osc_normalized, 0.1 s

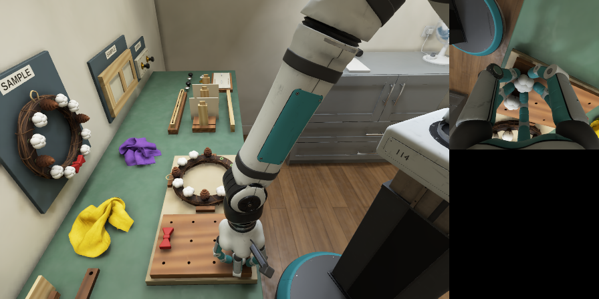R 510 -105 71, 0 0 -100, 63 -78 0, 36, tips 0 -25 147, 24 -8 147, 15 21 147, -16 22 146, -25 -8 146. Base. Camera 657 154 649, -31 -72 -62, -92 40 -1

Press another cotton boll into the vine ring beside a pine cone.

[0.000, 0.000, 0.000, 0.000, 0.000, 0.000, 0.77, 0.000, -0.008, -0.002, 0.000, 0.000, 0.000, 0.000, 0.000, 0.000, 0.004, -0.006, 0.000, 0.008, 0.003, 0.000, 0.000, 0.000, 0.000]
